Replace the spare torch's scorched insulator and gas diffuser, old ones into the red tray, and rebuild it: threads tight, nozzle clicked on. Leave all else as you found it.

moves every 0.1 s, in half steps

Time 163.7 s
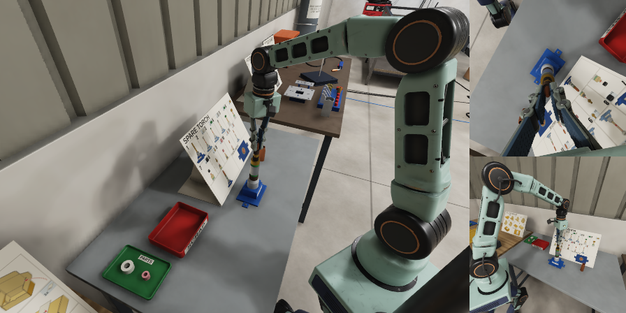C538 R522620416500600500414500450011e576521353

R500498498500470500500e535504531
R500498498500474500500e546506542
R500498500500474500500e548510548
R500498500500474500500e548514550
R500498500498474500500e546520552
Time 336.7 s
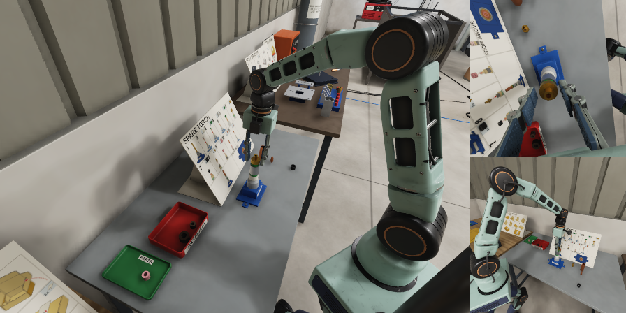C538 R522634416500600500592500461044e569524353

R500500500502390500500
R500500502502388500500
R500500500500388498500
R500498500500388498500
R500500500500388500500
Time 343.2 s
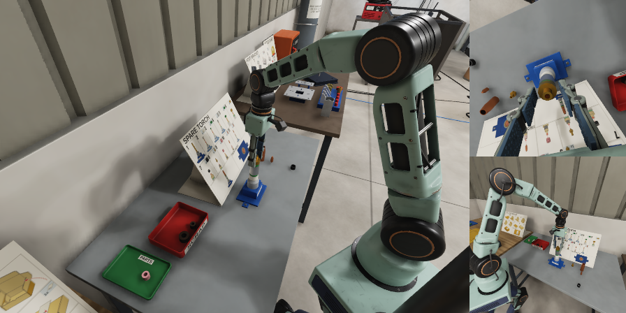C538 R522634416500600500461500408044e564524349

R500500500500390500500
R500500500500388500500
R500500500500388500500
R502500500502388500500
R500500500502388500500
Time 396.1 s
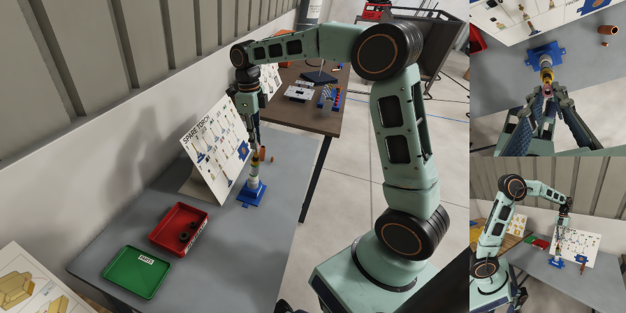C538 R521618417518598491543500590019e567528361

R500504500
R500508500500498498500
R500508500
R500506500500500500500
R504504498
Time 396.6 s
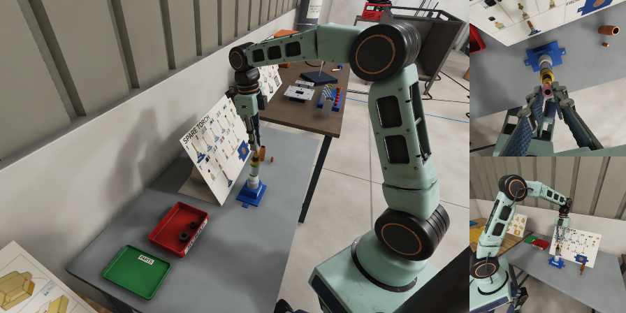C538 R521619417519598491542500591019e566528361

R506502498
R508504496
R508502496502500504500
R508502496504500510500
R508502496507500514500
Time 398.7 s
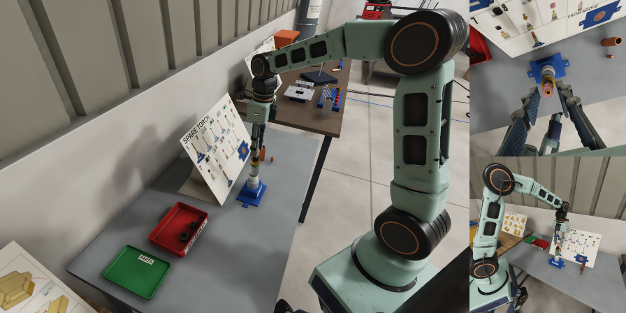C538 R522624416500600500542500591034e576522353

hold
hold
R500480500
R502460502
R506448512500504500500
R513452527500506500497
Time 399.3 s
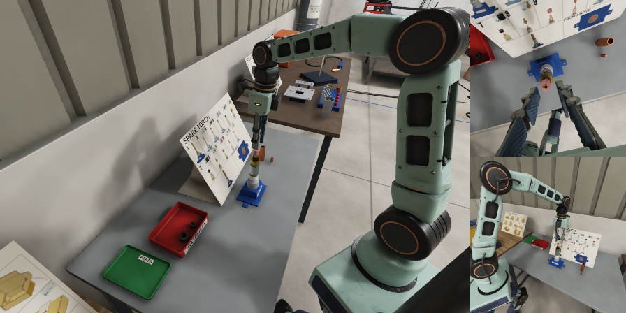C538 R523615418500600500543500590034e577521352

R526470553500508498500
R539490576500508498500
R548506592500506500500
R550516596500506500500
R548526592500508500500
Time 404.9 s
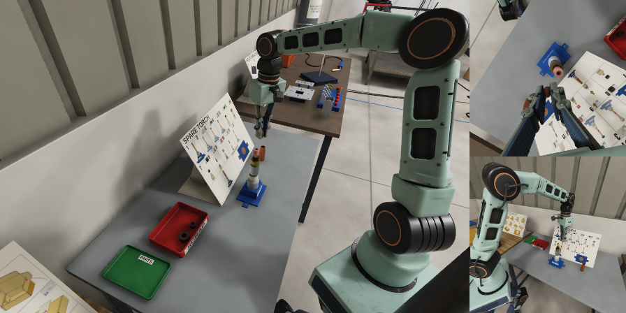C538 R525612422500600501417501444011e587523362

R487506475498460500500e510500506
R487506475498462500500e531510531
R487504477500462500500e546520550
R491512484500472500500e542524550
R494524488500484500500e526522539
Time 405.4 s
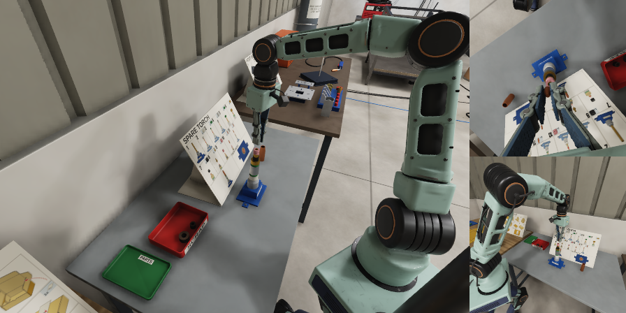C538 R522615417500600500439501421011e595526370

R496522492e513514523
R498510498e504506508
Re500500502
hold
hold
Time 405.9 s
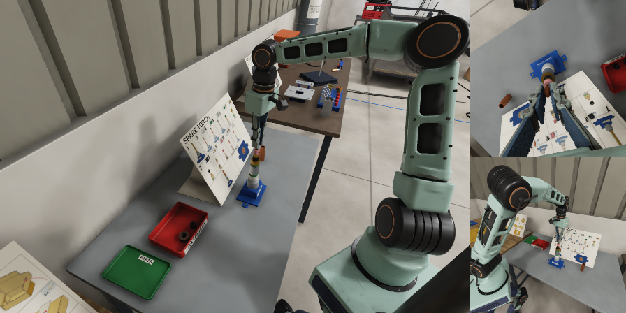C538 R522617416500600500440500420011e596528373

R500502498
R500504498e506506510
R500508500e511510516
R500510502498500500500e509512516
R500510500e507510514
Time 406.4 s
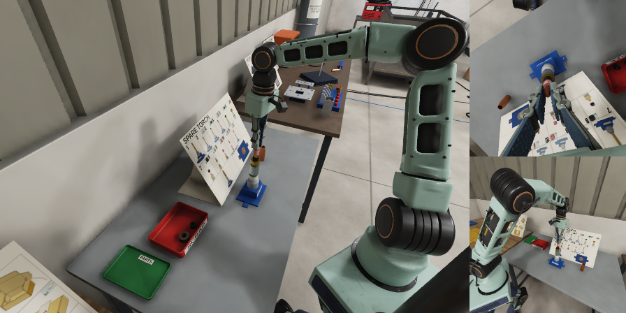C538 R522618416500600500440500420011e598530375

R500510500e509510514
R500508500e506506510
R500500500e498498496
hold
hold
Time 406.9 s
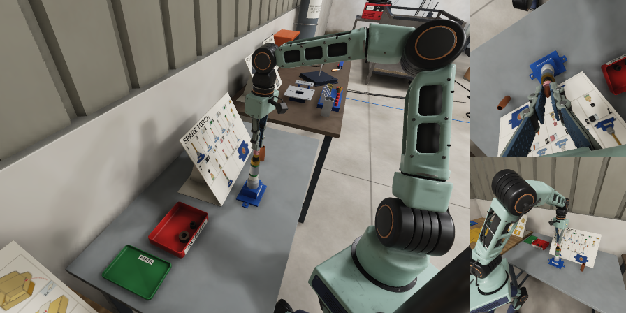C538 R522619416500600500440500420011e598531376

hold
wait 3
R500502500500508500500e508506510
R500502500500548500500e504502502
R500502500500592500500
R500502500500614500500
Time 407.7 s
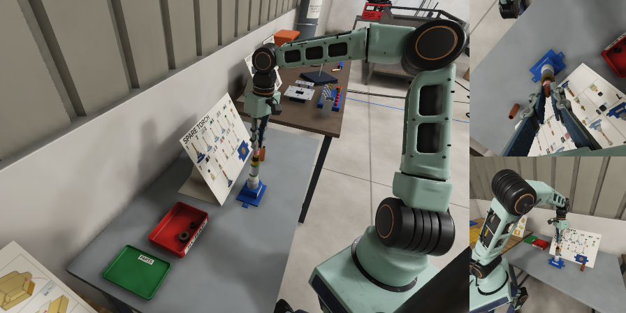C538 R522619416500600499416500446011e597530375

R500502500502616500500
R500502500500616500500
R500502500500616500500
R500502500500616500500
R500502500500618500500
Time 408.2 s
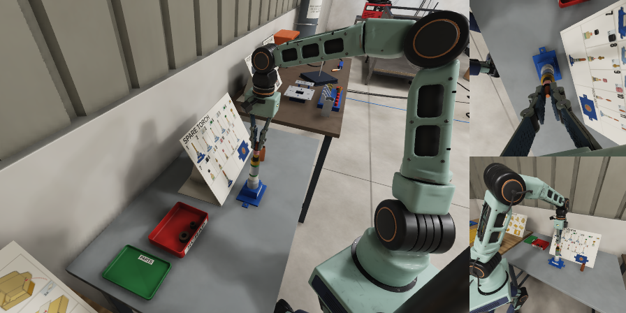C538 R522619416500600500413500549011e591525366

R500502500500618500500
R500502500500616500500
R500502500500616500500
R500502500500616500500
R500502500500616500500
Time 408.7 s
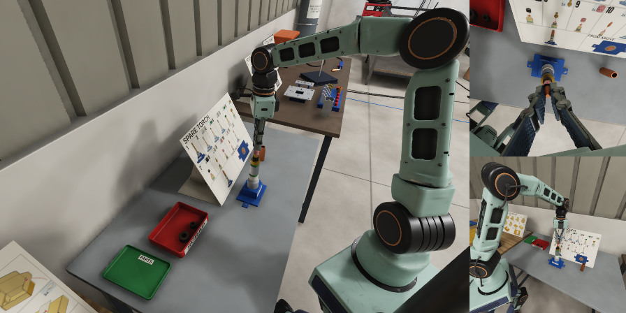C538 R522619416500600500505500600011e586523361

R500502500500618500500
R500502500500616502500
R500502500500618502500
R498502500500618500500
R498502500498616500500
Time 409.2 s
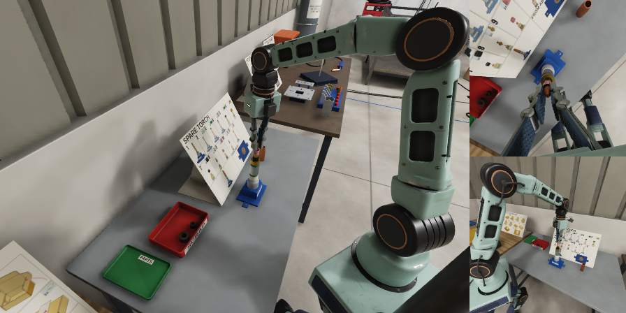C538 R522619416500600500591500541011e582522357

R500502500498618502500
R498502500500616502500
R498502500500618500500
R498502500500620500500
R498502500500618502500
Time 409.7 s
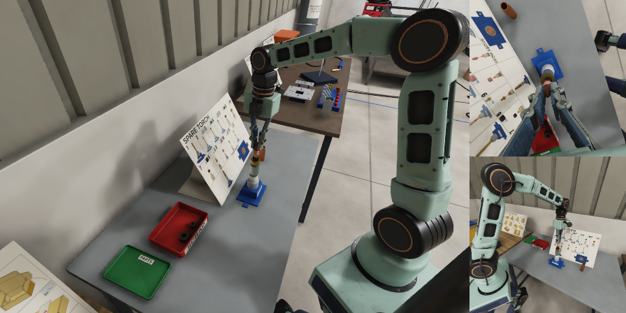C538 R522619416501600500578499437011e579522355

R498502500500618502500e498498496
R498502500500616502500
R498502500500616502500
R498502500500616502500
R498502500498612502500
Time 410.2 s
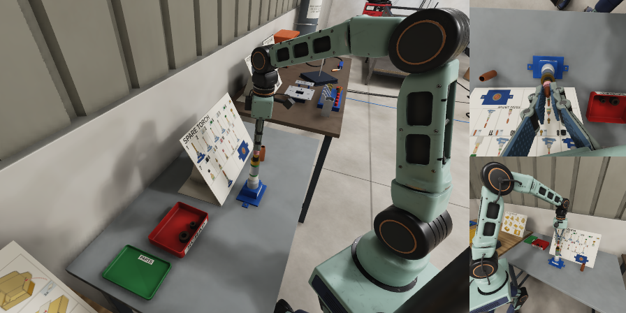C538 R522619416500600500480500402011e578522353

R498502500500580500500
R498502500500546500500
R498502500500528500500
R498502500500524500500
R498502500500524500500e490500492
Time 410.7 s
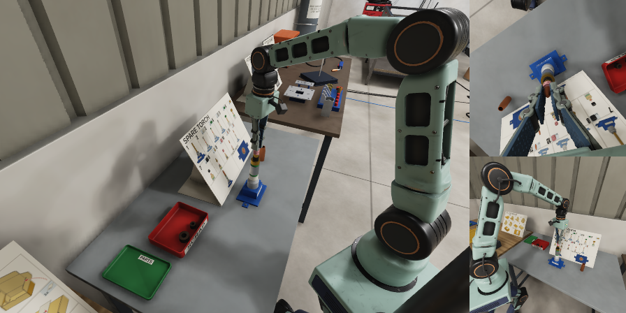C538 R522619416501600500436500423011e576522352

R498504500498524502500e473500479
R498504500498524500500e457504468
R498504500500524500500e448506462
R498504500500524500500e446510462
R498504500500516500500e459508472
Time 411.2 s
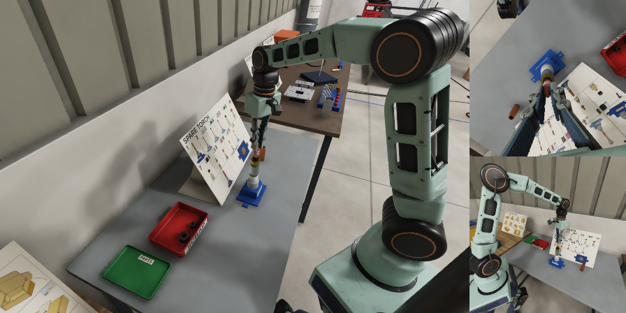C538 R522619416500600500420500440011e566523344

R498502500500506500512
hold
R498502500
hold
hold
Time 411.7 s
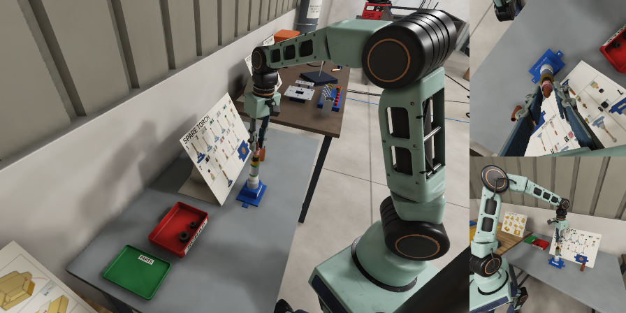C538 R522620416500600500418500442023e564523343

R500500500500470500500
R500500500502426500500
R500500500502398500500
R500500500500390500500
R500500502500386500500
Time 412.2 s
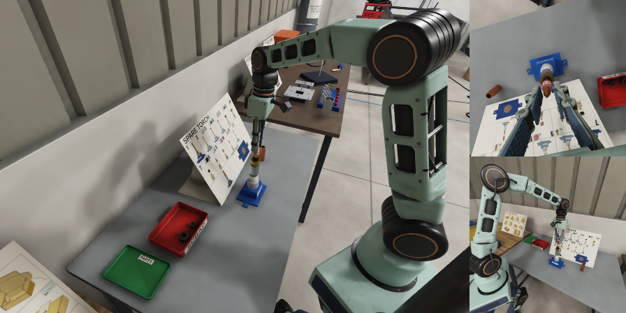C538 R522620416500600500472500404023e566523344

R500500500502388500500
R500500500502388500500
R500500500500390500500
R500500500500388500500
R502500500502390500500
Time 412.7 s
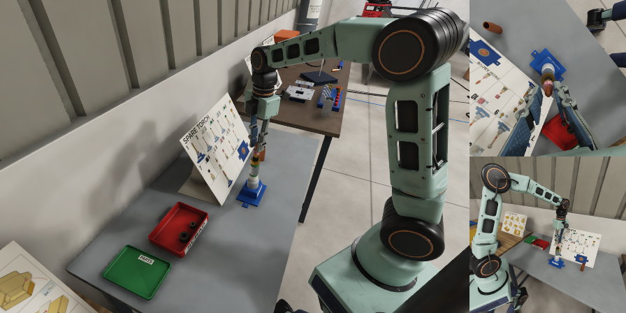C538 R522620416500600500569500428023e569522347

R500500500502388500500
R500500500500388500500
R500498500500390500500
R500498500500390500500
R500500500502388500500
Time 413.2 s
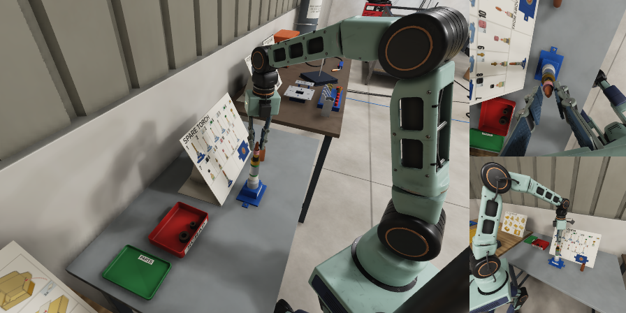C538 R522619416500600500597500524023e572522349

R500502500502390500500
R500500500500390500500
R500500500500388500500
R500500500502386500500
R502500500502388500500
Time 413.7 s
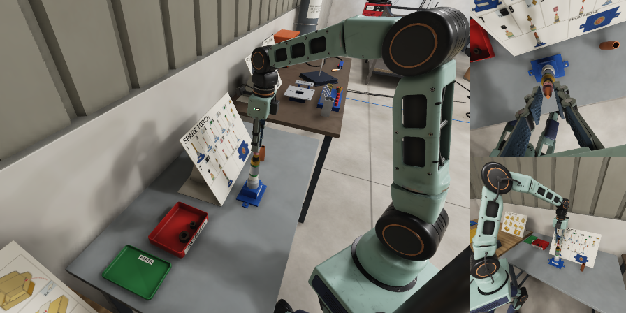C538 R522620416500600500527500596023e574521350

R500500500502390500500
R500500502500390498500
R500500500500388498500
R500500500502388500500
R502500500502388500500
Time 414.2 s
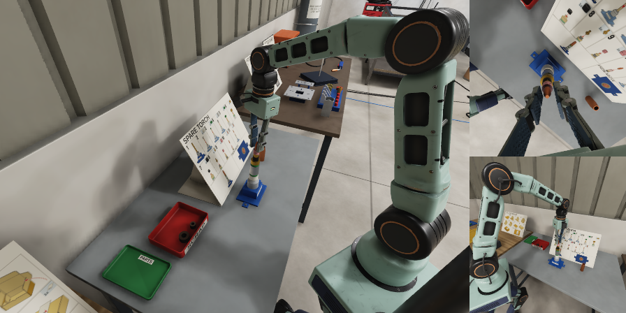C538 R522620416500600500431500572023e577522352

R500500500500388500500
R500500500500388500500
R500500500500388500500
R500500500502388500500e502500502
R500500500502390500476
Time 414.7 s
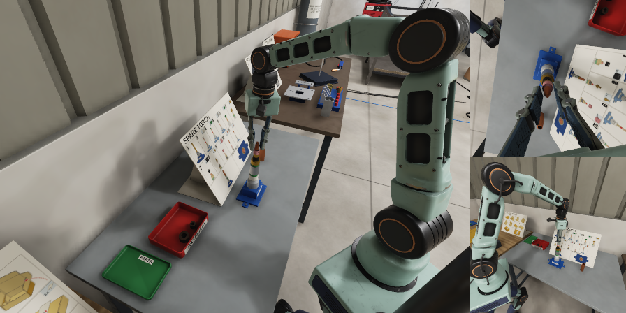C538 R522620416500600500401500486023e578522354

R500500498500418500500
R500500500500462500500
hold
hold
hold
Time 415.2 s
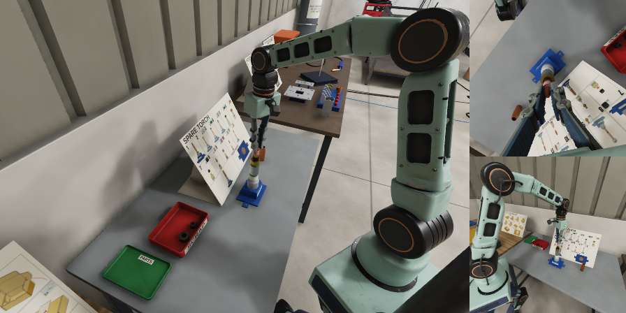C538 R522620416500600500419500442011e579522354

hold
hold
R498500500500546500500
R498500500500594500500
R498500500500612500500
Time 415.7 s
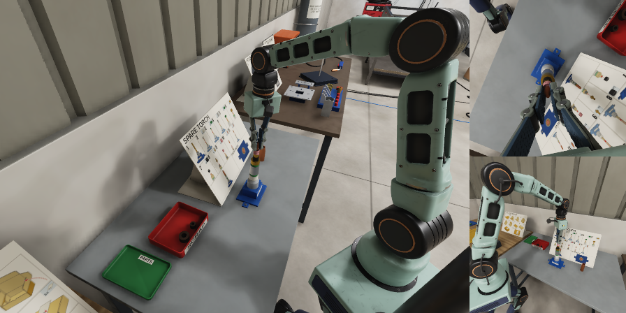C538 R522620416500600500404500472011e578522354

R498500500500614502500
R498500500498612502500
R498500500498614500500
R498500500498614500500
R498500500500612502500
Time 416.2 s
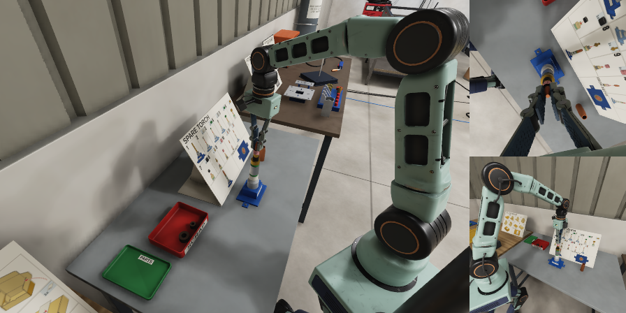C538 R522620416500600500421501561011e576522352

R498500500500612502500
R498500500498612500500
R498500500498612500500
R498500500500614502500
R498500500500610502500
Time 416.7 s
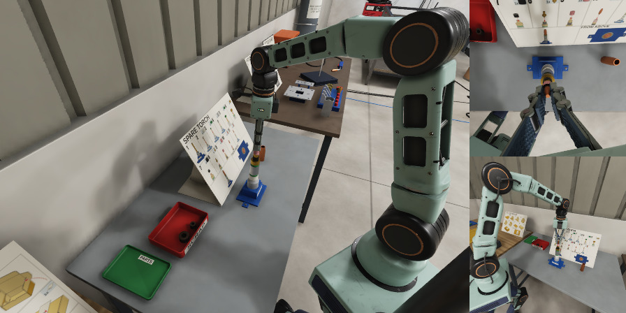C538 R522620416500600500523500597011e574521351

R498500500498614502500
R498500500498612502500
R498500500500612502500
R498500500500610500500
R498502500498612502500e486502491
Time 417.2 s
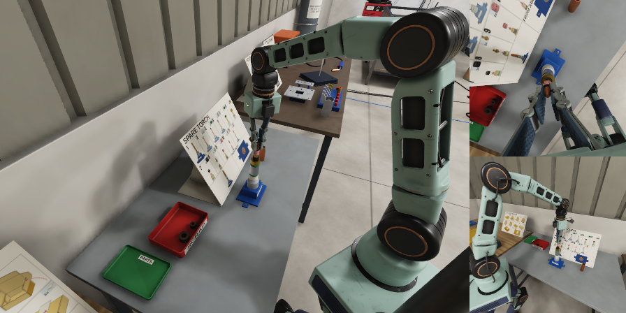C538 R522620416501600500596499528011e572522349

R498502500498612502500
R498502500500614500500
R498502500500612500500
R498502500498614502500
R498502500498610502500
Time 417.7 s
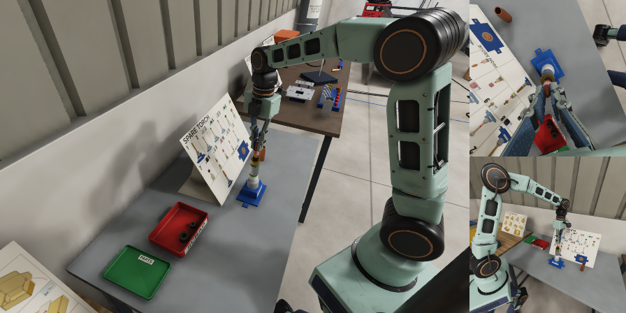C538 R522620416500600500572500431011e569522347

R498502500500612500500
R498502500500614500500
R498502500500612502500
R498502500498612500500
R498502500498612500500
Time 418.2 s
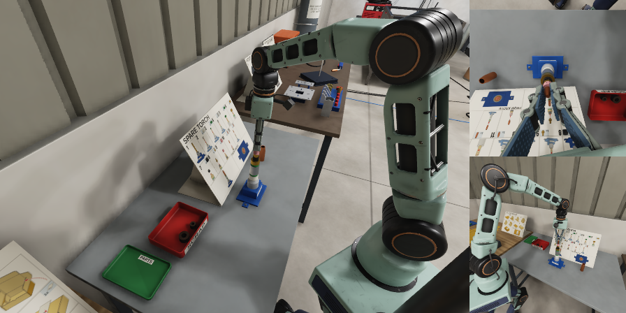C538 R522620416500600500476500403011e566522345

R498502500498612500500
R498502500500604500500
R498502500500566500500
R498502500500524502512
hold
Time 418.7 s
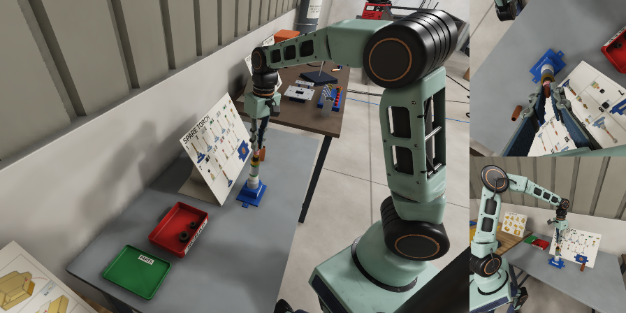C538 R522620416500600500418500442013e564523343

hold
hold
R502500500500492500500
R500500500500454500500
R500500500500412500500
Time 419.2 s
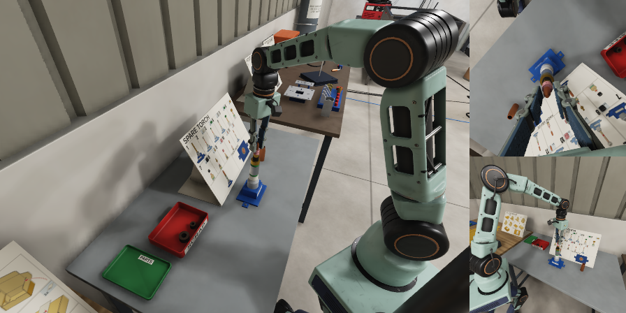C538 R522620416500600500423500437023e565523343

R500500500502392500500
R500500500502390500500
R500500500500390500500
R500500502500388500500
R502500500502388500500
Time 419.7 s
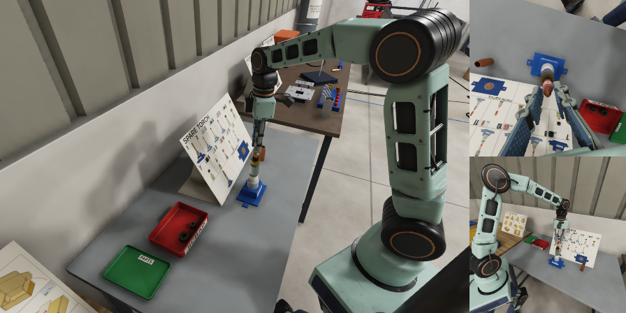C538 R522620416500600500522500402023e568522346

R500498498502388500500
R500500500502388500500
R500500502500390500500
R500500500500388500500
R500500500500386500500
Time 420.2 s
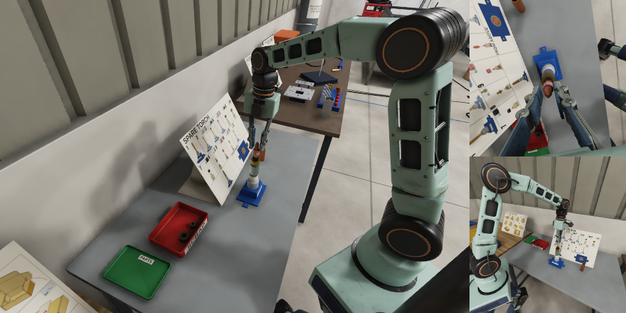C538 R522620416500600500592500460023e571522348

R500500500502388500500
R500500500502390500500
R500500500500388500500
R500500500500390500500
R500500500502388500500
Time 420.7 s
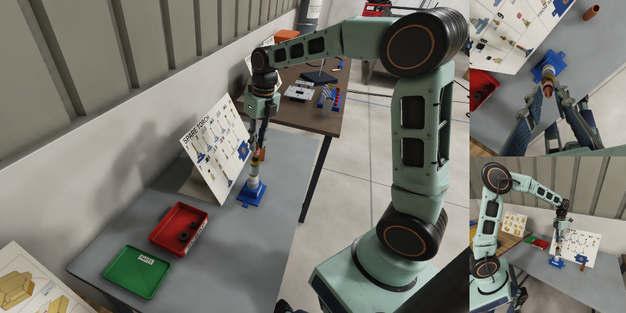C538 R522620416500600500574501567023e573522350

R500500500502388500500
R500500500502388500500
R500500500500386500500
R502498500500388500500e502500502
R500500502502388500500
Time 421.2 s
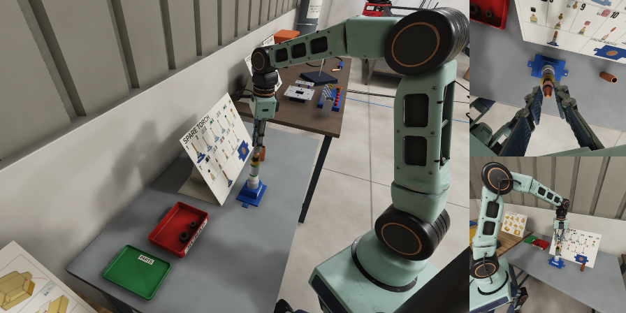C538 R522620416500600499477500597023e575522351

R500500500502390500500
R500500500502390498500
R500500500502388500500
R500500500500388500500
R500500500500388500500
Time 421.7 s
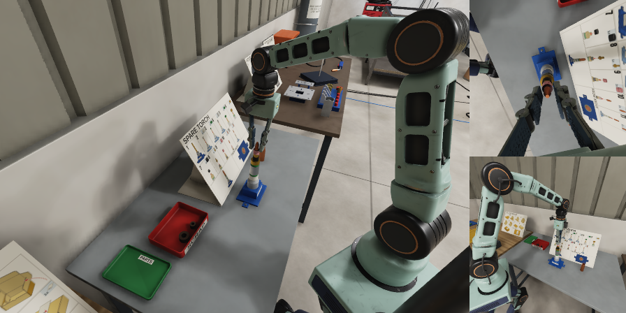C538 R522620416500600500405500530023e577522353

R500500500502388500500
R500500500502388500500
R500500500500396500476
R500500500500436500500
R500500500500476500500
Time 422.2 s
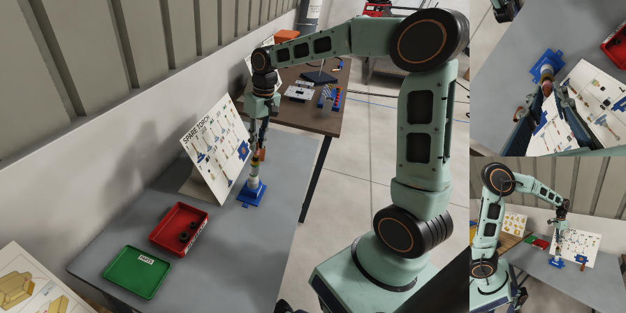C538 R522620416500600500418500443017e579522355

hold
hold
hold
hold
hold
